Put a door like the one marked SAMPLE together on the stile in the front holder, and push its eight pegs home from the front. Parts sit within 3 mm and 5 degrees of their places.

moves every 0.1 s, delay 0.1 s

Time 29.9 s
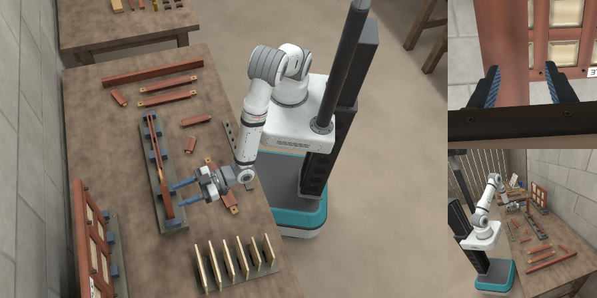C555 R461783395409520463539507408044e531685451

R509510474514484483500
R509510474514483484500
R510510474514482485500
R510510475514481486500
R510509475514481487500
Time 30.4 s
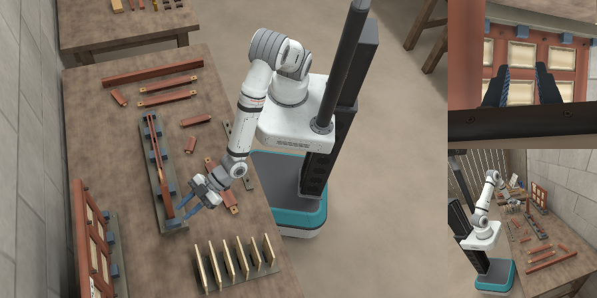C555 R466788381432553449566513426030e530680457

R510509475514480488500
R511509475514479489500
R511508476513477490500
R511508476513476490500
R511508477513476491500
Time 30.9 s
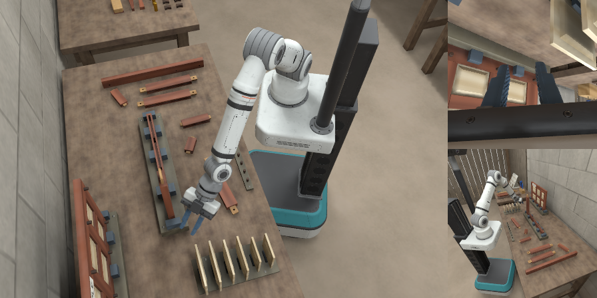C555 R471792369464576445590512458030e526683456

R510507477512477493500
R510506479512477494500
R510506480512477494500
R509506480511477495500
R509507482510478496500
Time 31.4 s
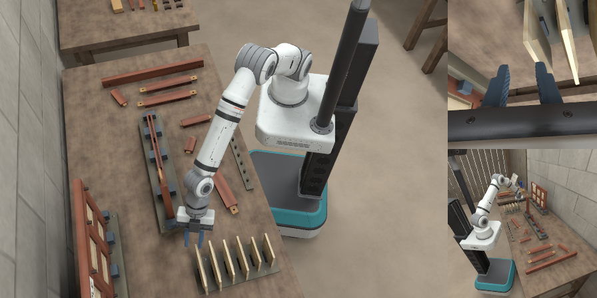C555 R476796358494589455600506500030e520694449

R507507485508481497500
R505507489506486497500
R503506493504491498500
R502504497
hold
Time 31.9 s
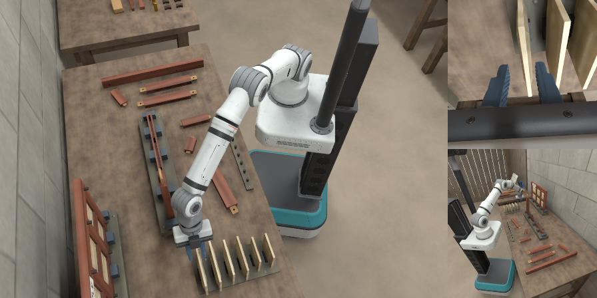C555 R478799352509594467597500526030e518705443

hold
R500500499
hold
hold
R501505499500499500500
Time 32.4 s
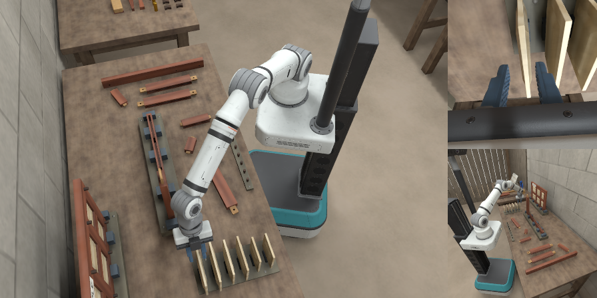C555 R479799352509594467597500526030e518705443

R502512496
R504521493
R504525491
R504525491
R503521492
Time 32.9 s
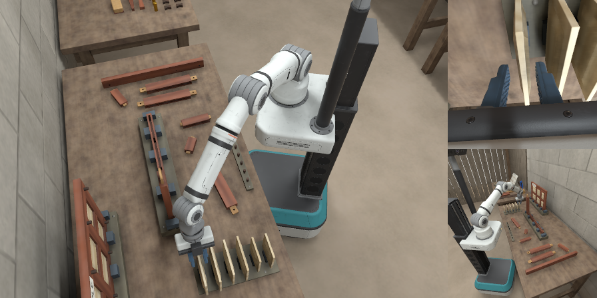C555 R480808349509594467596500527030e517712439

R502515495
R501509497
R500504499
hold
hold
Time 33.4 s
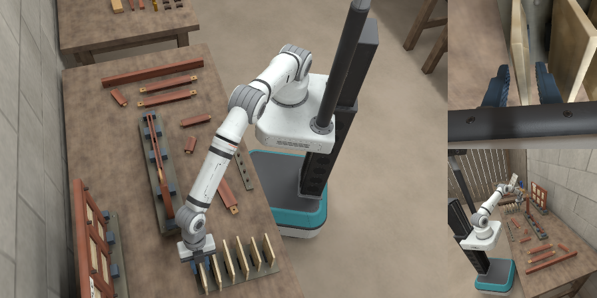C555 R481813347509594467596500527030e517716438

R500500500500500500478
hold
hold
hold
hold
hold
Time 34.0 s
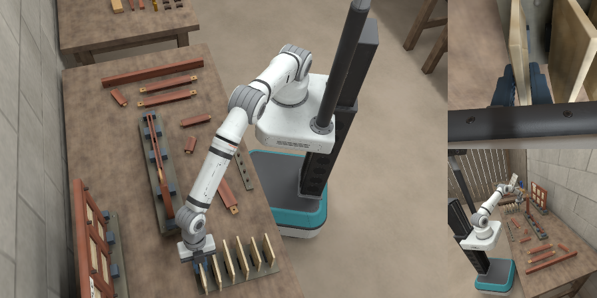C555 R481814347509594467596500527016e517716438

R500499500
R500495500
R500491500
R500485500
R500483501
R500483500
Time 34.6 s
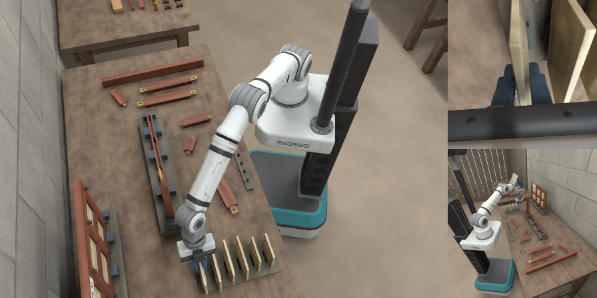C555 R481810347509594467596500527016e518713439

R500487500
hold
hold
hold
R500492505
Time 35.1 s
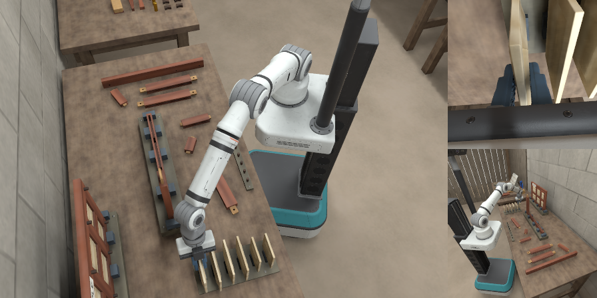C555 R481806347509594467596500527016e518712439

R500484511499499501500
R499469521499498501500
R498459529499497501500
R497449535499497501500
R498445538498497502500
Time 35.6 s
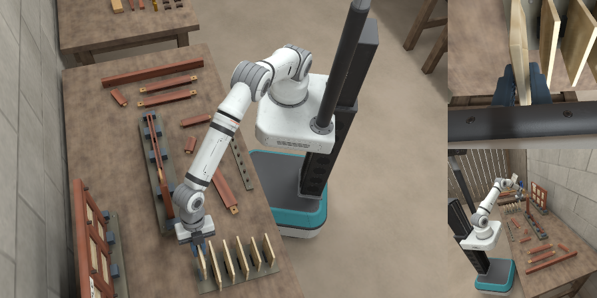C555 R480790358509593465595502530016e520695449

R498443539497497503500
R498443539496497504500
R497443539496497504500
R497444539495498505500
R496446539495498505500
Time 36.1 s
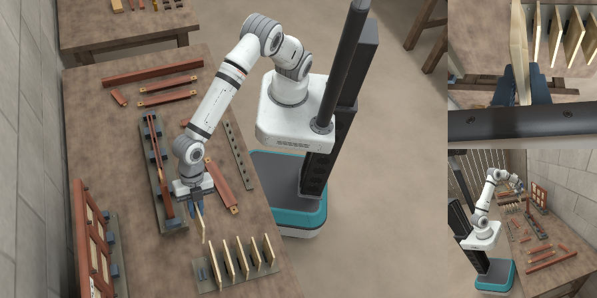C555 R479762377504591458594511533016e528672470

R495451539495498505500
R491469539497499504500
R486492540
R480518540503502499500
R475536540505503497500
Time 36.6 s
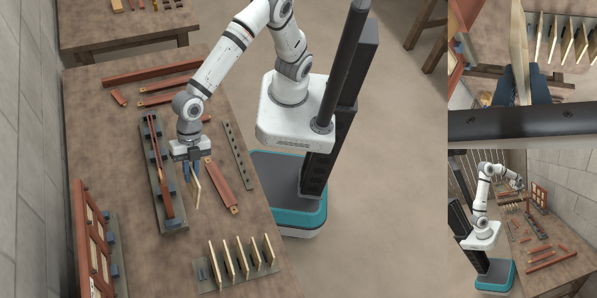C555 R473751397500589455593517533016e532662485

R473547540506503495500
R473549541506503495500
R474549542506503495500
R474548540505503495500
R474545536504503495500
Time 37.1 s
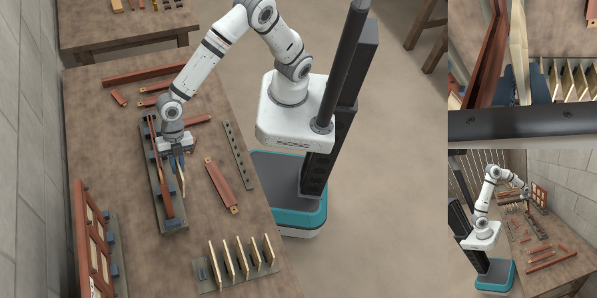C555 R460776418506593463595506530016e518669485

R473542531503503496500
R473533519502502498500
R475524507502501499500
R480516496501501499500
R485511492
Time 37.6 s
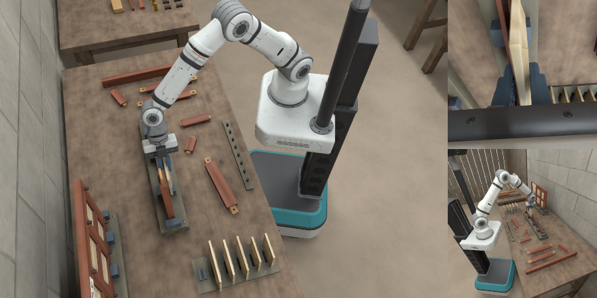C555 R447791426509594467596500527016e505679483

R491506493
R497503495
hold
hold
hold
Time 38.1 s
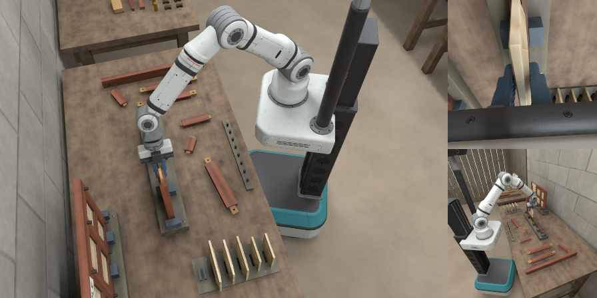C555 R445793424509594466596500526016e503682481

hold
R500501500
R500503499
R501504499
R501504499
R501503498
R501503496
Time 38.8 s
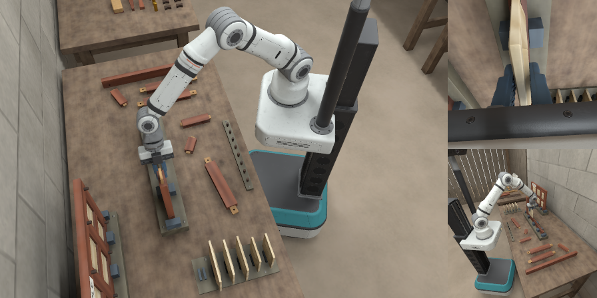C555 R445795423509594466596500526016e502683481

R501502495
R502502495
R502502495
R501502495
R501503497
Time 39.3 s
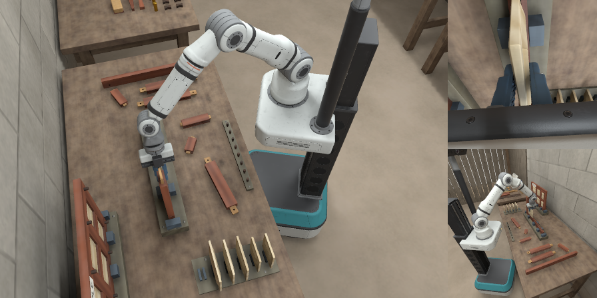C555 R446796421509594466596500526016e502684479

R501503499
hold
R500500500
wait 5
R500500500500500500513
hold
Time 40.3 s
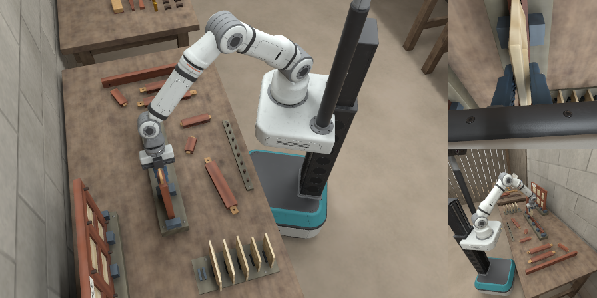C555 R446797420509594467596500526016e502684479

hold
hold
hold
hold
R500498500
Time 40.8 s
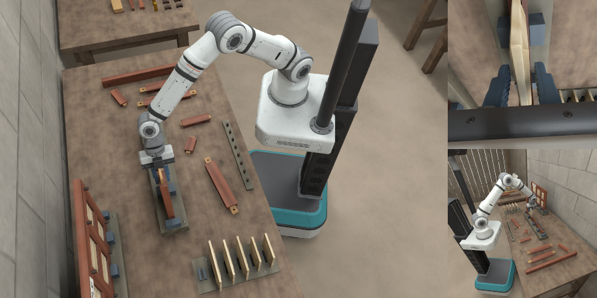C555 R446797420509594467596500526029e502684479

R500492503
R499484507
R497475515501502500500
R495470525502505499531
R494479539504510498500
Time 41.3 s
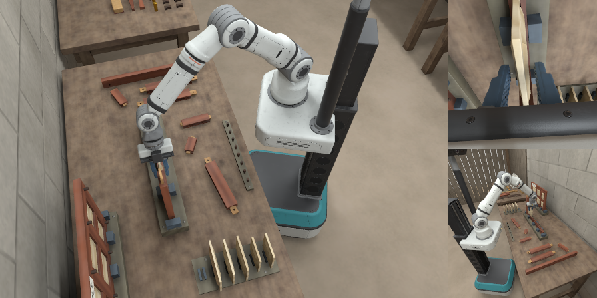C555 R445788426509594468597499524029e505679483

R493493552506515496500
R493507562508520495500
R493514567508524495500
R493518569508525495500
R493519569509525495500
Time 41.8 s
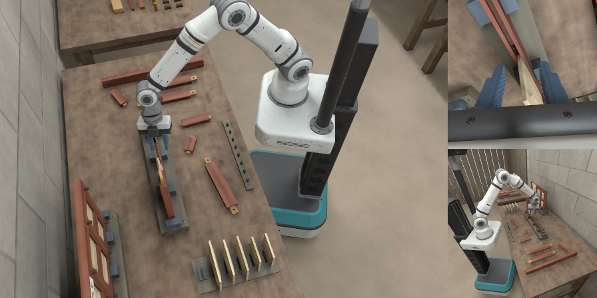C555 R441791456506597476599491488049e504674496

R492519569509525496500
R493519569508526497500
R493519570507526497500
R493519569507526497500
R492519569507526498500
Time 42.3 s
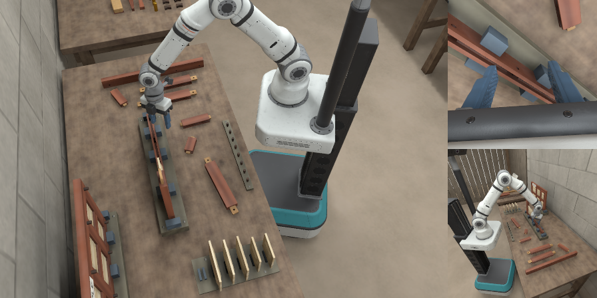C555 R438800491504599486583489445060e499676509

R492519569507526498500
R493518569506526499500
R492519569506526500500
R492518568506526501500
R492518565506524501500
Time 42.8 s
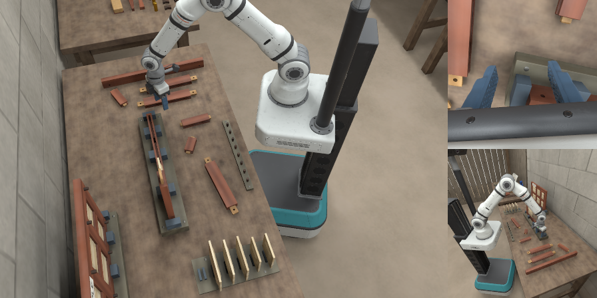C555 R434810526501600494550494413060e493681524

R493517555505520501500
R495515543504516501500
R497510525503510501500
R498506511
R499502503
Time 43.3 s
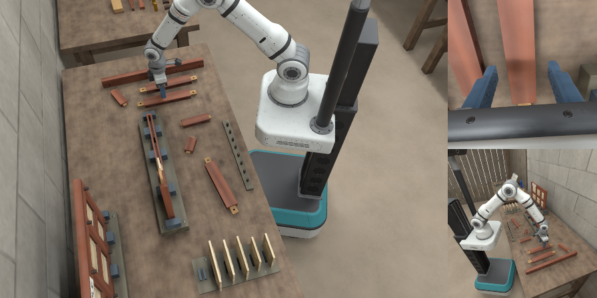C555 R432816544500600500528500404060e490685533

hold
R500500500
hold
hold
R500505500
R501512500
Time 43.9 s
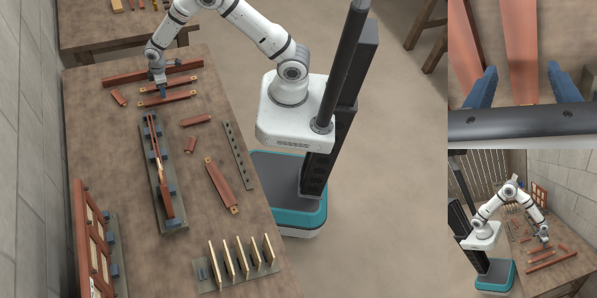C555 R432816544499600500528500404060e489686533

R501520500
R500525500
R500525500
R500522500
R500516500
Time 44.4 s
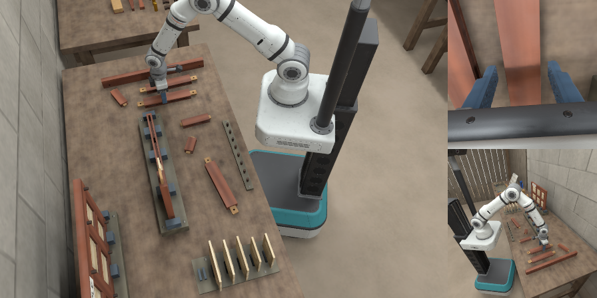C555 R432827544500600500528500404060e484693534

R500510500
hold
hold
hold
R500500500500501500474
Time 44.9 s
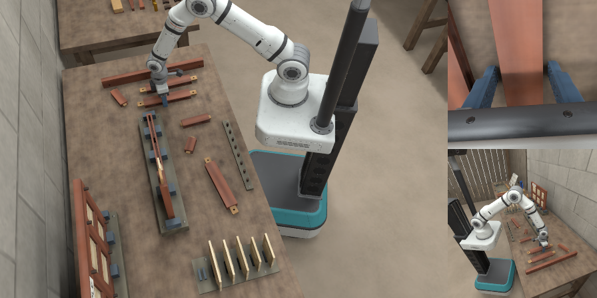C555 R432831544500600500528500404060e483695535

hold
hold
hold
hold
hold
R500496500
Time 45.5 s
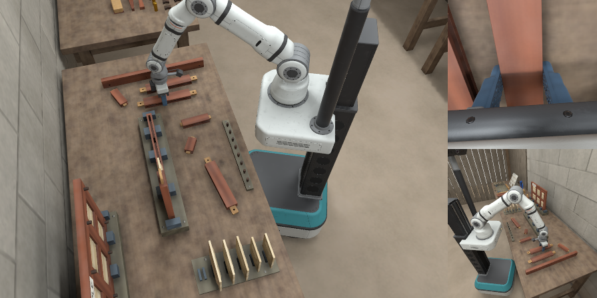C555 R432831544500600500527500404044e483695535

R500490500
R500481500
R501471500
R501469500
R501475500
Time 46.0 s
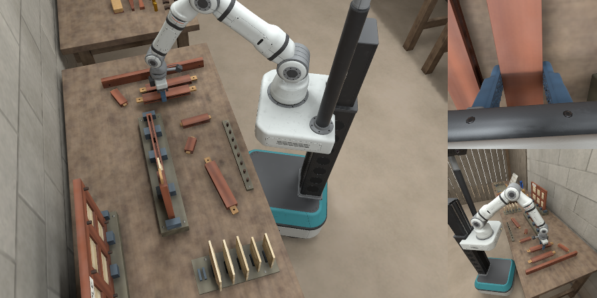C555 R432821544499600500527500404044e488688534

R501485500
R500493500
hold
hold
R501497494500500503500
R501494486500501506500
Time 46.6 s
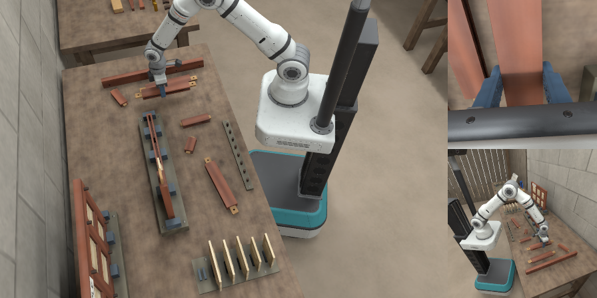C555 R432817544499600500527500404044e490685533

R503487474500501512500
R504483465500502516500
R505478457500503521500
R506476452499503523500
R506475450499502523500
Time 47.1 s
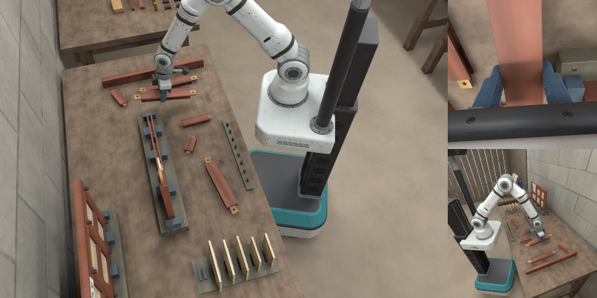C555 R434809528473596501523507403044e501674523

R506474449498501523500
R505474448497500523500
R505473446496499524500
R506473447495498524500
R506473447494497524500
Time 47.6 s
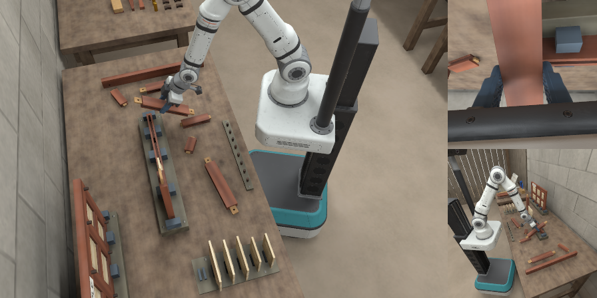C555 R436797503437578497518511402044e512666509

R507472447494497523500
R507472448493496523500
R507472448493496524500
R508473448492495524500
R508472447491495524500
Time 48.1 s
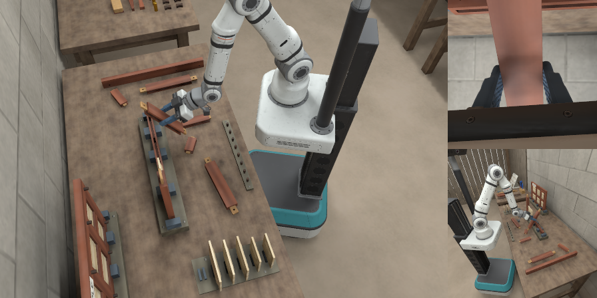C555 R440783476412545486519508402044e515668494

R509471448490495524500
R506473452490495523500
R502478456491496521500
R494486464493497515500
R488494472496498510500
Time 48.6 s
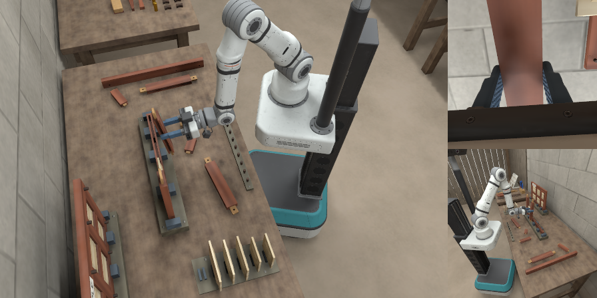C555 R443770452403506475525501403044e513676477

R486500482498498505500
R487505489499499502500
R492504493
R497503496
R501501498
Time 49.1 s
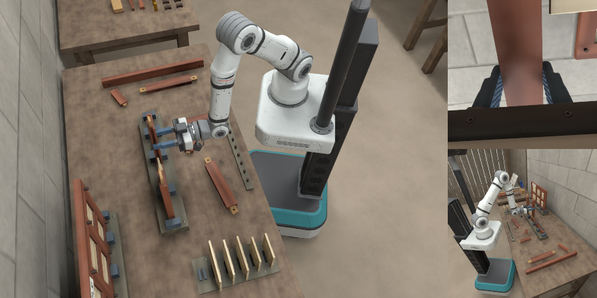C555 R437771444404499473527499404044e510681473

hold
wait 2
R500500499
R500500498
R500500496
R501500495
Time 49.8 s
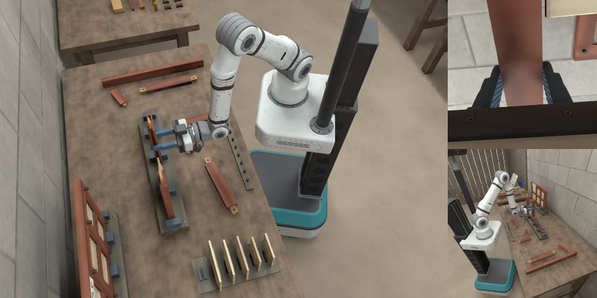C555 R437771444404500473527500404044e510681472

R502500495
R502500495
R501501495
R501502496
R501504498
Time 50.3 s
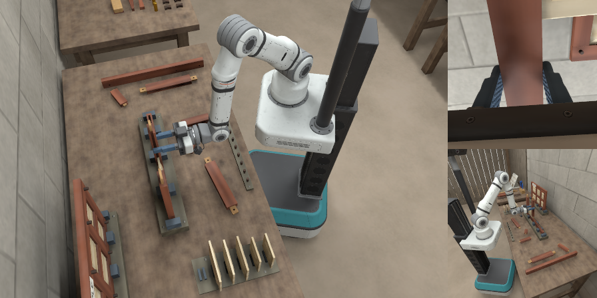C555 R438772441404500473527500404044e510682470

R501504500
R500505500
R500505500
R500506500
R500506500
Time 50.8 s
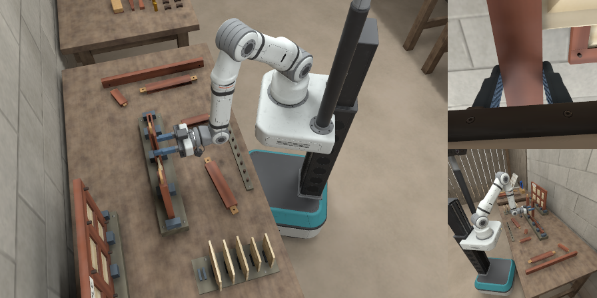C555 R438774441404499473527500404044e509684469

R500506500
R500505500
R501505500
R500505500
R500506500
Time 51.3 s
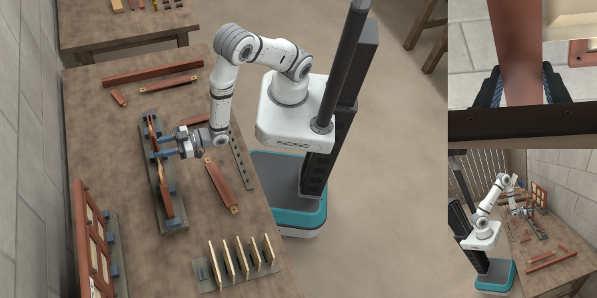C555 R438777441404499473527500404044e507687467

R500505500
R500505500
R500505500
hold
R500500500
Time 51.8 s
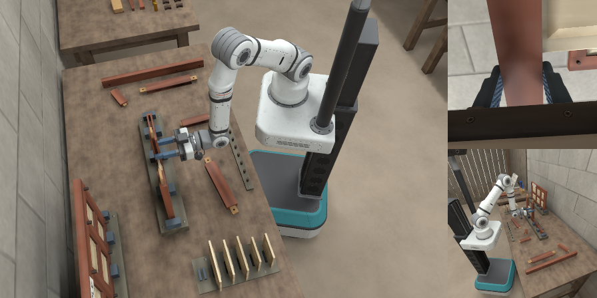C555 R438779441404499473527499404044e506689466

hold
hold
hold
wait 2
R500500500500500500512
hold
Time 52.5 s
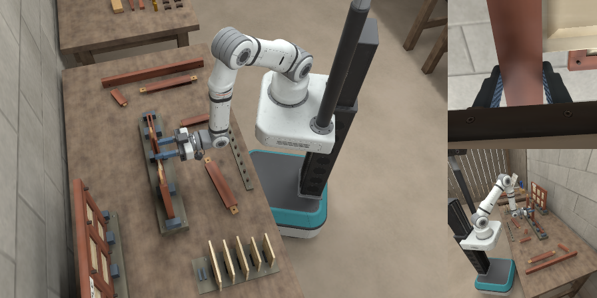C555 R438779441404499473527500404044e506688466

hold
hold
R502500501
R506500502
R511500504500500499500
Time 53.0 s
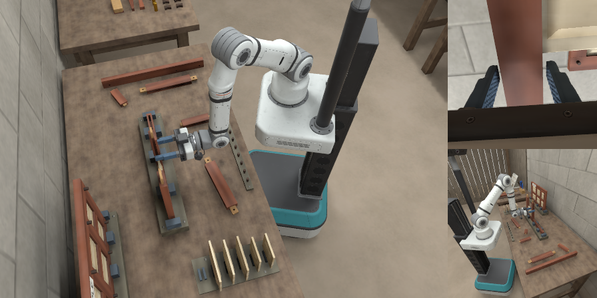C555 R438780441404499473527500404056e506688466

R517500508501500498500
R522502514502500495494
R523505523504500489500
R519507530506501484500
R512508536507501480500
